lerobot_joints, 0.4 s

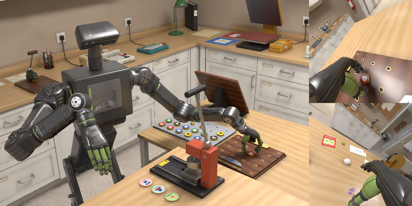R joints 71 43 -44 113 -125 103 -131, 505 -204 1114, 0 0 -100, 100 0 0, 96, tips 15 -12 123, 21 106 124, 4 106 125, -13 107 122, -28 104 102. L joints 11 40 15 85 8 -82 50, 438 604 851, 2 -1 -100, -40 -92 0, 47, tips 15 -16 125, 24 -77 125, 6 -78 125, -10 -41 65, -22 -40 58. Torso joints 451. Base. Camera 1567 -608 1822, -79 47 -40, 52 85 -4
{"right_j1.pos": 70.9, "right_j2.pos": 43.2, "right_j3.pos": -44.5, "right_j4.pos": 112.6, "right_j5.pos": -125.0, "right_j6.pos": 103.4, "right_j7.pos": -131.0, "right_grip.pos": 100, "right_thumb_x.pos": 14.9, "right_thumb_y.pos": -12.1, "right_thumb_z.pos": 123.1, "right_index_x.pos": 21.1, "right_index_y.pos": 105.6, "right_index_z.pos": 124.2, "right_middle_x.pos": 3.9, "right_middle_y.pos": 106.3, "right_middle_z.pos": 125.3, "right_ring_x.pos": -12.5, "right_ring_y.pos": 106.7, "right_ring_z.pos": 121.6, "right_little_x.pos": -28.2, "right_little_y.pos": 104.4, "right_little_z.pos": 102.2, "left_j1.pos": 11.1, "left_j2.pos": 40.4, "left_j3.pos": 14.8, "left_j4.pos": 85.0, "left_j5.pos": 8.3, "left_j6.pos": -81.6, "left_j7.pos": 49.7, "left_grip.pos": 49, "left_thumb_x.pos": 14.8, "left_thumb_y.pos": -15.6, "left_thumb_z.pos": 124.7, "left_index_x.pos": 24.0, "left_index_y.pos": -77.2, "left_index_z.pos": 125.3, "left_middle_x.pos": 6.5, "left_middle_y.pos": -77.7, "left_middle_z.pos": 125.3, "left_ring_x.pos": -9.9, "left_ring_y.pos": -40.8, "left_ring_z.pos": 64.8, "left_little_x.pos": -22.0, "left_little_y.pos": -39.6, "left_little_z.pos": 58.4, "t1.pos": 451.4, "forward.pos": 0.0, "left.pos": 0.0, "turn_left.pos": 0.0}

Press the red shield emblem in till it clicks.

{"right_j1.pos": 71.0, "right_j2.pos": 43.2, "right_j3.pos": -44.5, "right_j4.pos": 112.5, "right_j5.pos": -125.0, "right_j6.pos": 103.5, "right_j7.pos": -131.0, "right_grip.pos": 100, "right_thumb_x.pos": 14.9, "right_thumb_y.pos": -12.0, "right_thumb_z.pos": 123.1, "right_index_x.pos": 21.1, "right_index_y.pos": 105.6, "right_index_z.pos": 124.3, "right_middle_x.pos": 3.9, "right_middle_y.pos": 106.3, "right_middle_z.pos": 125.3, "right_ring_x.pos": -12.6, "right_ring_y.pos": 106.7, "right_ring_z.pos": 121.6, "right_little_x.pos": -28.2, "right_little_y.pos": 104.3, "right_little_z.pos": 102.2, "left_j1.pos": 8.9, "left_j2.pos": 40.0, "left_j3.pos": 14.7, "left_j4.pos": 89.5, "left_j5.pos": 9.6, "left_j6.pos": -85.6, "left_j7.pos": 51.4, "left_grip.pos": 49, "left_thumb_x.pos": 14.7, "left_thumb_y.pos": -15.8, "left_thumb_z.pos": 124.7, "left_index_x.pos": 24.0, "left_index_y.pos": -77.6, "left_index_z.pos": 125.2, "left_middle_x.pos": 6.4, "left_middle_y.pos": -78.4, "left_middle_z.pos": 125.2, "left_ring_x.pos": -9.9, "left_ring_y.pos": -39.8, "left_ring_z.pos": 65.8, "left_little_x.pos": -21.5, "left_little_y.pos": -39.5, "left_little_z.pos": 58.8, "t1.pos": 450.7, "forward.pos": 0.1, "left.pos": 0.0, "turn_left.pos": 0.0}
